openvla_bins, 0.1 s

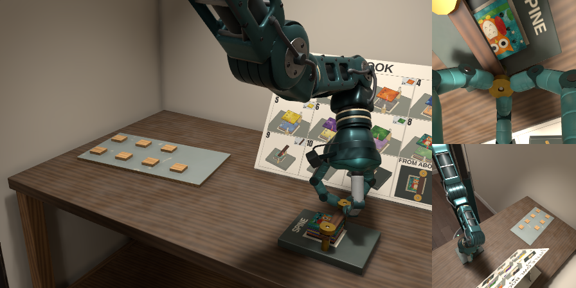R 237 120 836, -2 93 38, -1 -38 93, 18, tips 0 -21 136, 14 8 135, -12 7 135. Base. Camera 1330, 2 -92 -39

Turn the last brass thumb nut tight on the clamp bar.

128 128 128 127 161 141 5 128 128 128 128 128 128 128 128 128 128 128 128
